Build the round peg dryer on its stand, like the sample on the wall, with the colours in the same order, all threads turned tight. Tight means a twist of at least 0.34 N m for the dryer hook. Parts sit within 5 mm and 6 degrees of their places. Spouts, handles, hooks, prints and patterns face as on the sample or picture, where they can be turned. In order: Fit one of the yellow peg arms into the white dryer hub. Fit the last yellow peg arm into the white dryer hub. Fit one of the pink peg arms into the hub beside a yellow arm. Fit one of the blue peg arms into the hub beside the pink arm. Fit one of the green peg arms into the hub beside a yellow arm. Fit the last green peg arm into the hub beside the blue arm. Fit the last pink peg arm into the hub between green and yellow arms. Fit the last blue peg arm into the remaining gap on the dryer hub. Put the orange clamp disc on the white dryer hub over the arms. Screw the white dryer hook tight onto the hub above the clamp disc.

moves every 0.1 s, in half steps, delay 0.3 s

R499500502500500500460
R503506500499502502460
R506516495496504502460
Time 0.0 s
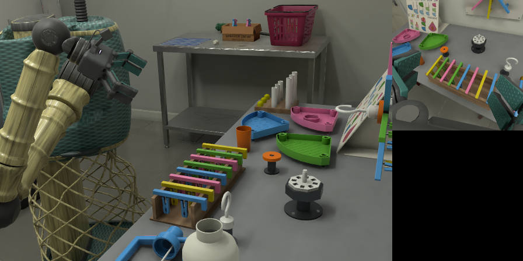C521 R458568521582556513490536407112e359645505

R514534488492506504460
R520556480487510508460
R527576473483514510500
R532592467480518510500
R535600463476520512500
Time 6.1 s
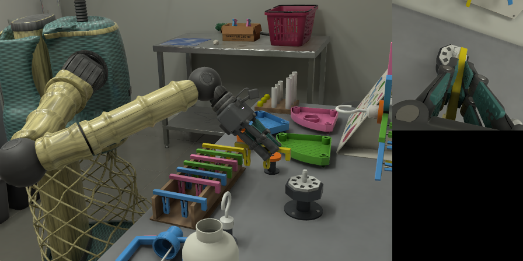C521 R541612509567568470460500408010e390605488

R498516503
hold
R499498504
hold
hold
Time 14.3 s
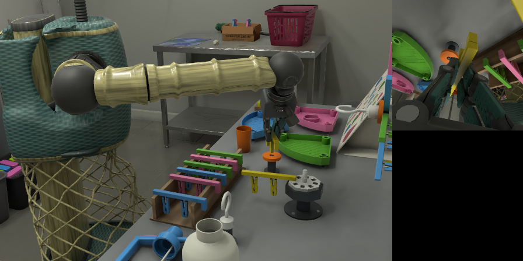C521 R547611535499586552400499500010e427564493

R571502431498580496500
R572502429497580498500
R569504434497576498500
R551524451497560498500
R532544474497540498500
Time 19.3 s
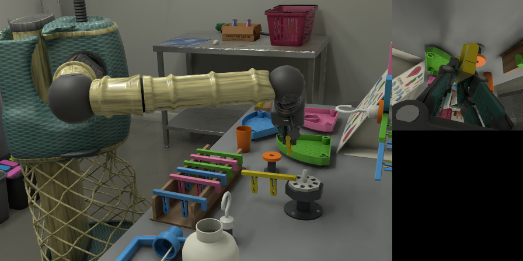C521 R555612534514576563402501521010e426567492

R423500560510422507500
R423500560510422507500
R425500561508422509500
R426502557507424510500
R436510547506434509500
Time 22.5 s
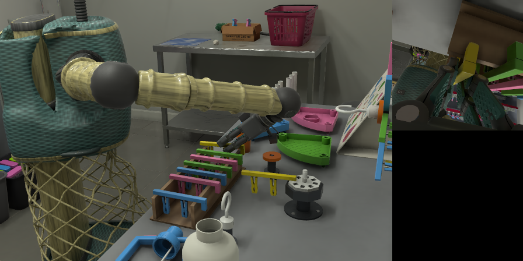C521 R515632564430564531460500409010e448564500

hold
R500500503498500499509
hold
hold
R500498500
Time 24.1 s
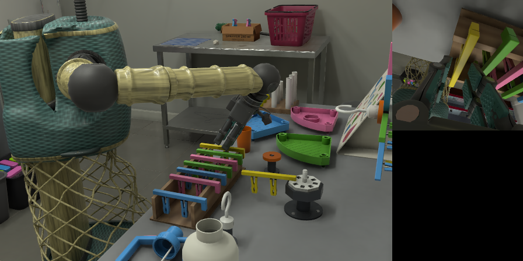C521 R514627565453586521460500409030e436564496

R500506500
R500514500
R497524500
R499530502
R500526500
R500518500
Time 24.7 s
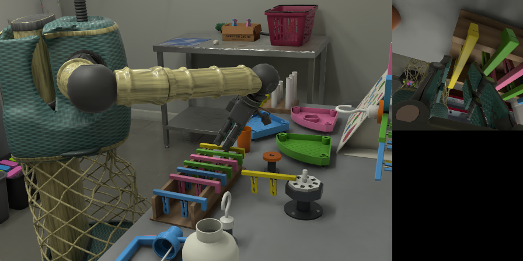C521 R514628565453586521460500409030e436564495

R499508502
R499502502
hold
R499500502500500500470
hold
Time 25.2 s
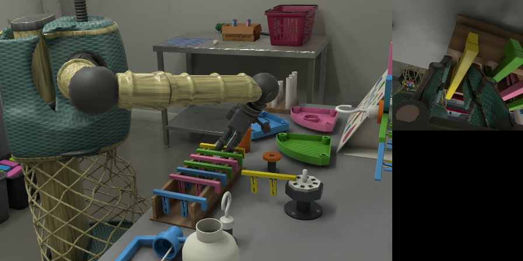C521 R514634565453586521460500409030e436566495

hold
hold
hold
hold
hold
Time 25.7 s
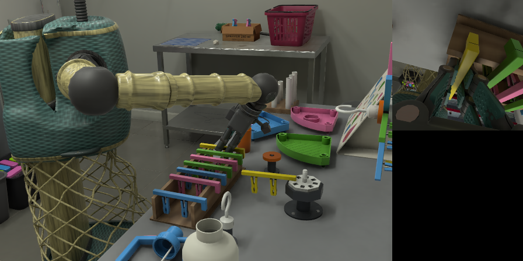C521 R514635565453586521460500409011e436566495

hold
R502488501
R502472501
R499448502
R501426498500504500500e491494498
R516414485500520500500
R535414469500538500500
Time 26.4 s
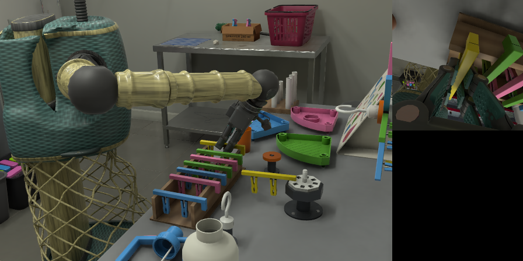C521 R514631565453586521460500409010e436565495

R554440450500556500500
R567474440500570500500
R573496432500578500500
R574502430500578500500
R574504430498578499500
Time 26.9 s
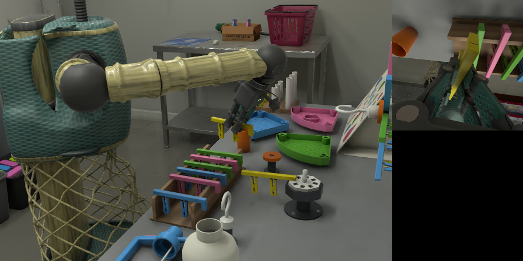C521 R523612557462586535432500426010e432563494

R575506431498580499500
R575506431498580499500
R575504431497580498500
R573504432497580498500
R574504430498580496500
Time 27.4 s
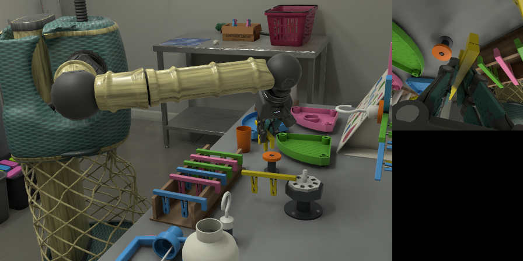C521 R543612537494585552401499490010e427567492

R575502431498580496500
R577502430498580499500
R575502431497578498500
R570504435497576498500e518492506
R555518449497564498500
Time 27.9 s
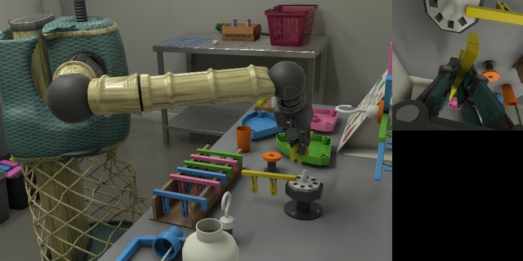C521 R563613518530586542419499559010e425567492

R541534465497546498500
R522536487497524498500
R507528500498508499500
R498516506
R498506506
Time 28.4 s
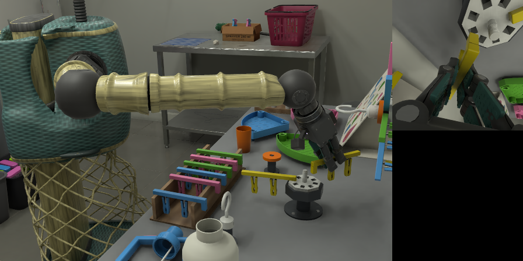C521 R579619502547586520462499593010e430564494

hold
hold
hold
hold
R499502502
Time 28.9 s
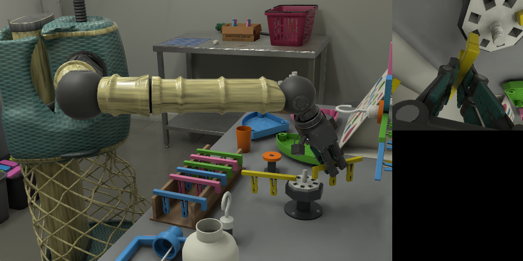C521 R579622503548586519464500593010e430564494

hold
hold
R501504508
R503504517
R504504525
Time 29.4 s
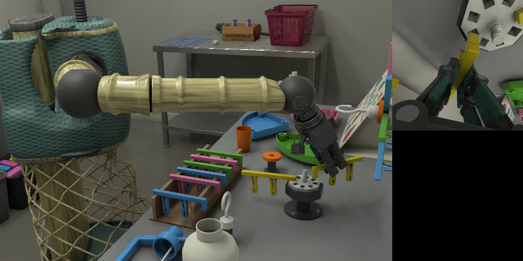C521 R579621503548586519464500593010e430565494

R504506528
R503512522
R502516514
R500520507
R499522504
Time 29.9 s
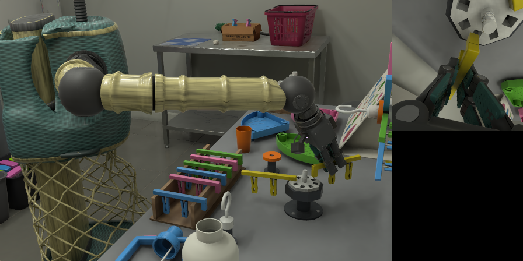C521 R580623508548586519464500593010e432564494

R499522502
R500524500
R500522500
R500516500500502500500
R502508501
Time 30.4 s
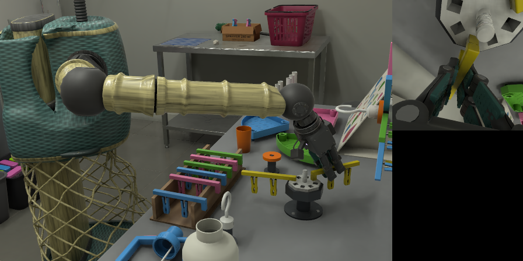C521 R580628509548586519463500593010e432565494

R500504503
hold
hold
R500504503500500500511
hold
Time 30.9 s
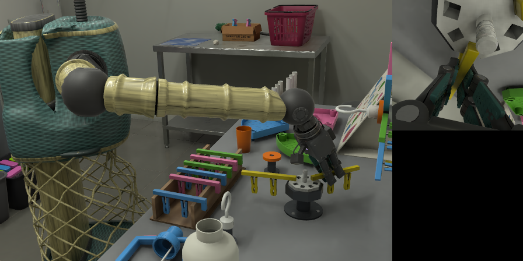C521 R580631509547586518464500593010e433565494

hold
hold
R497492500
R497482500
R494462501
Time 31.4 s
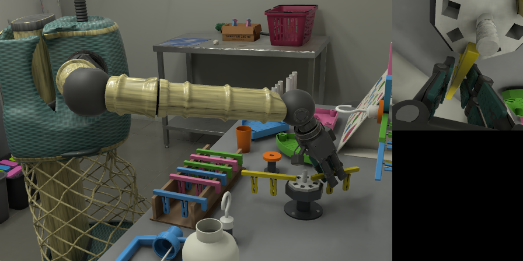C521 R580632510547586519464500593022e433565494

R492440501500498500500
R476434509500482500509
R456446522500456500500
R441466533500436500500
R437486538499426502500
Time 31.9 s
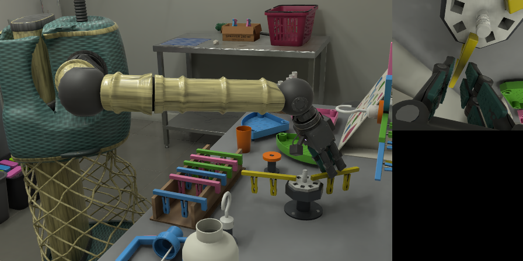C521 R579623509547586520462500593022e431564494

R435498537500422503500
R434502536500422503500
R434500536500422503500
R433500537500422503500
R434500538500420503500
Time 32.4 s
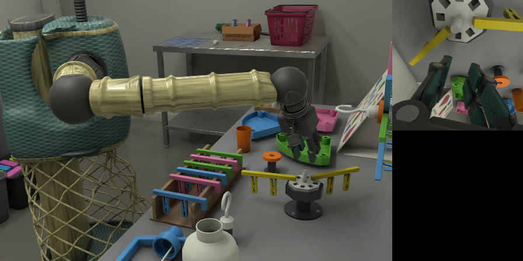C521 R563617517527586543416500554031e426568492

R434500539500420503500
R434498539500422503500
R433498537499422502500
R430500538499422502500e509504502
R423504540500422503500
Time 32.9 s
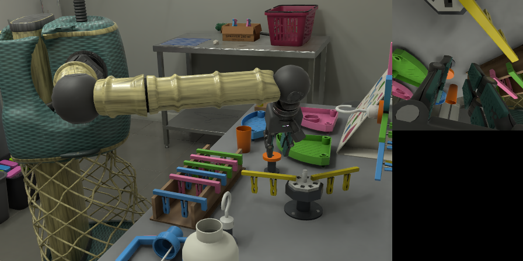C521 R545617526493586550401500485031e428567493

R416512543500428503500
R414518543500436503500
R413522540499446502500
R422522535502458501500
R439520525502468501500
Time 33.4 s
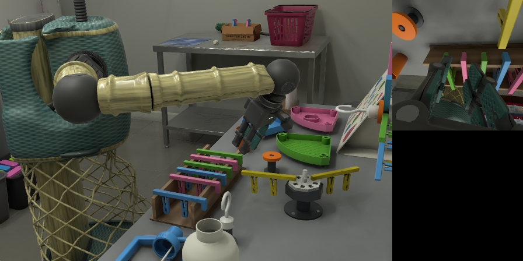C521 R525618536464587534433500426031e428567492

R459516512502480501500
R479510505502490501500
R493504502
R498498503499498502500
R499498504
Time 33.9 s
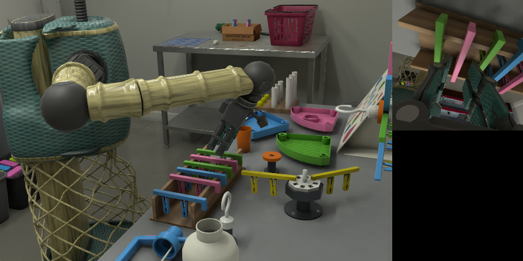C521 R508622543455587521458500409031e421573490

hold
hold
hold
hold
hold
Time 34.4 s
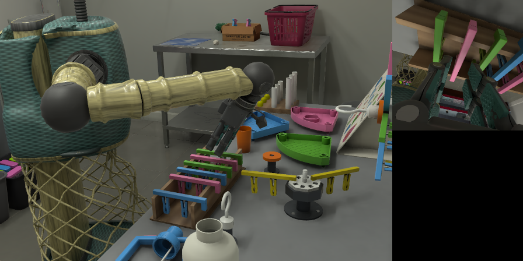C521 R508622543454587520459500409031e421573490

R499498502
hold
hold
R498510503
R496524502
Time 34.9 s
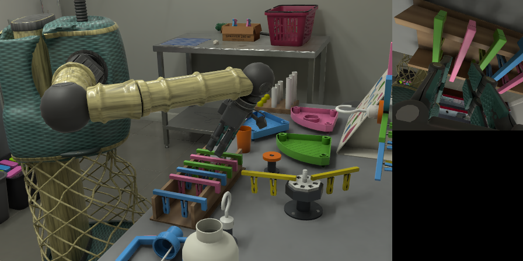C521 R508622543454587520459500409031e421573490

R496540502
R495548504
R496542502
R499530502
R500514503
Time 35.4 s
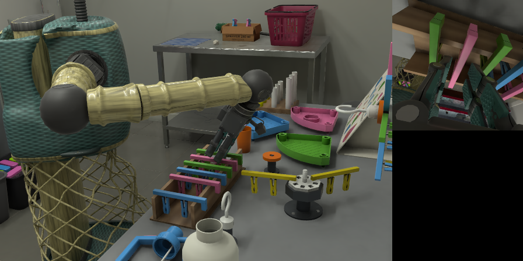C521 R507629543454587520459500409031e420574490

R500504503
R499500502
R499500502500500500469
hold
hold
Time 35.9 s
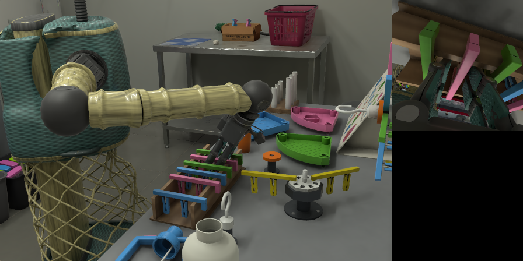C521 R507634544454587520459500409031e420575490

hold
hold
hold
R500486500
R500472500
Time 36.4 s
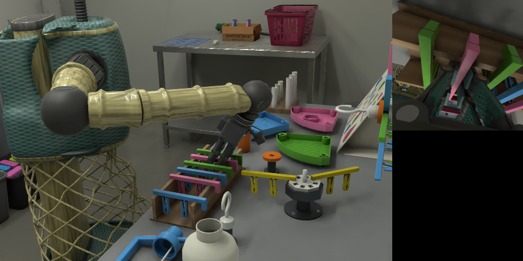C521 R507634544454587520459500409010e420575490

R499448502
R502428501500496500500
R514410491500482500500
R525408479499464502500
R538432469499446502500e554430525
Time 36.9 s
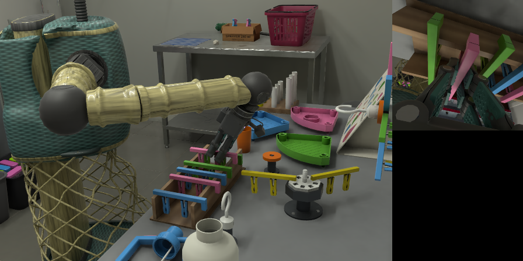C521 R507627544454587520459500409010e420575490

R547460463499434502500e553412532
R552478456499426502500e552394541
R554486453499422502500e547388547
R556486452497420500500e540384554
R558488451498420499500e530384560
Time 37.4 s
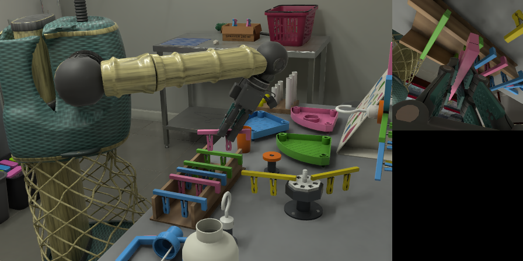C521 R516610536450587500502501400010e430560494

R558488451498420499500e519406551
R557488450498420499500e507452528
R558490451498420499500
R558492451500420500500
R560490452500420500500
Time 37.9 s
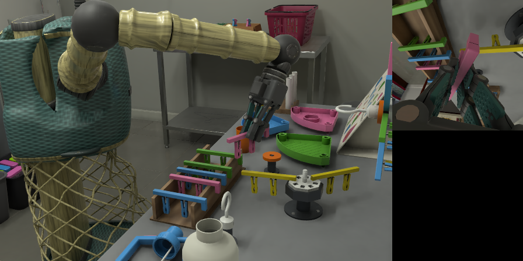C521 R531607523463586467567501426010e439531508

R560492455498418499500e474536471
R558496456498420499500e471546466
R557502453498420499500
R560506455500420500500
R559510457500420500500
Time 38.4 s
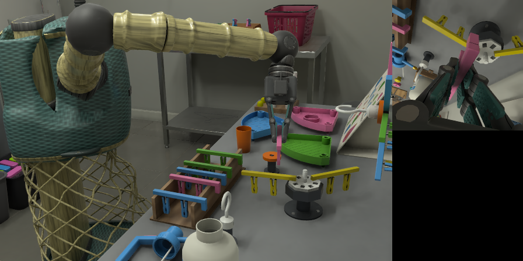C521 R547604511495587451600501490010e437533506

R559516457498420499500
R558520456498420499500
R556526457500420500500
R555528459500422500500
R543542469500440497500
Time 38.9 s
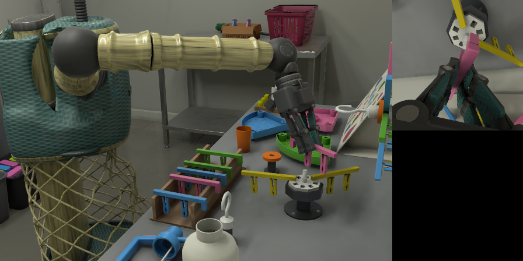C521 R563607498529587460581501559010e429544499

R525556483500464497500
R509556494498484499500
R502540504
R500518507
R498504509
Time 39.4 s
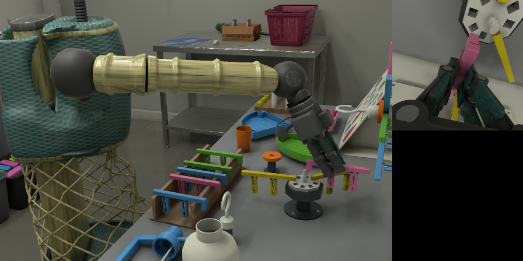C521 R574618490545587480542500591010e428554495

hold
hold
hold
hold
hold
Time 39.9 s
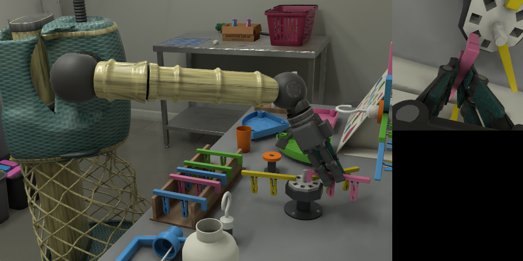C521 R574622489546587480541500591010e428555495

R499500504
hold
hold
hold
hold
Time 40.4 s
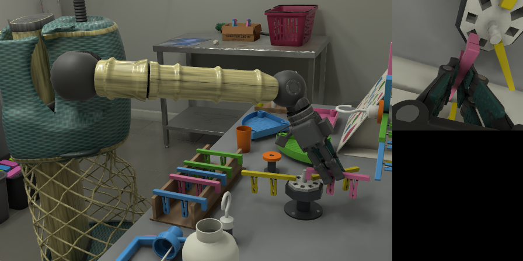C521 R574621491545587479541500591010e428555495

R506504502
R515506506503498500500
R522506511
R522508511502498501500
R517510510
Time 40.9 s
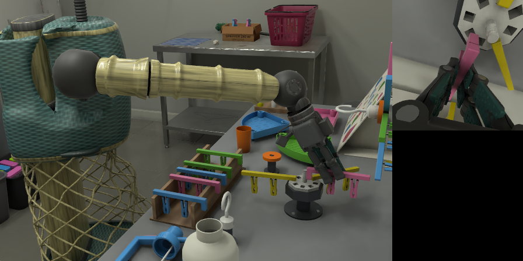C521 R575621491545587480541500591010e429555495

R510518507
R503520502
R499520502501498498500
R499520502
R500522503
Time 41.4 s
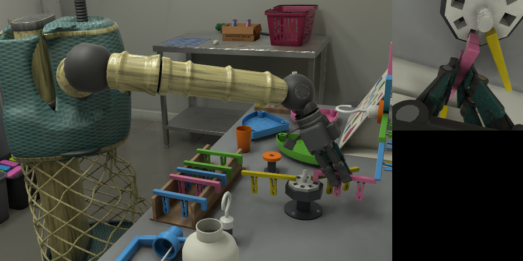C521 R580625494545587481540499592010e435553498

R500518503
R500514503
hold
hold
hold
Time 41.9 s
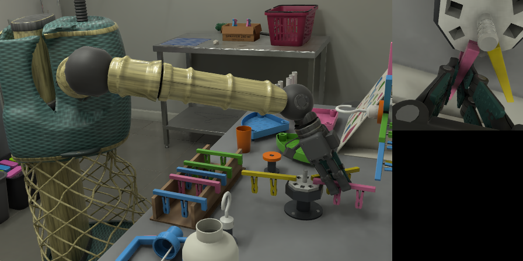C521 R580631494546587482539499592010e435555497

R499502502500502500511
hold
hold
hold
R499492502
R498482503
